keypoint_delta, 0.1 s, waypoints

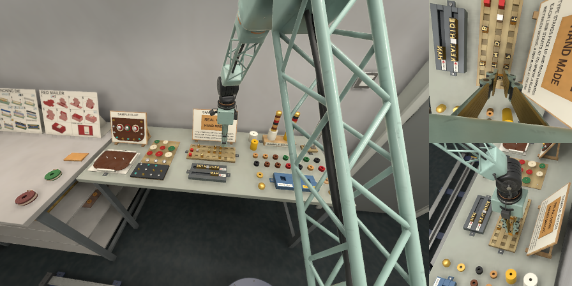R 59 578 686, 0 100 0, 11 0 99, 16. Camera 660, 0 65 76, 100 0 0

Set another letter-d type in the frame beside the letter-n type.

R446496398502500503500500494
